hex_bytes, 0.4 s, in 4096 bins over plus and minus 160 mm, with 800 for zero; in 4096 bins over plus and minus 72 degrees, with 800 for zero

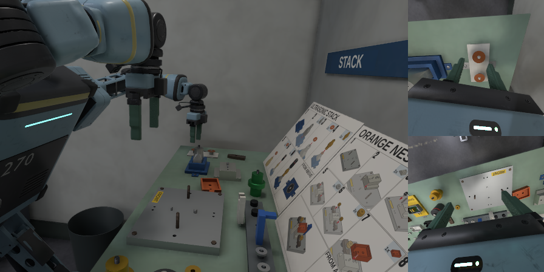R -125 142 591, 0 100 0, 12 0 99, 110. L -23 315 1154, -1 100 -1, 39 1 92, 51. Base. Camera 393, 1 25 97, 100 -5 0

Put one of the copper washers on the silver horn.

80080080080080080000080E8218EC800800800884800800800
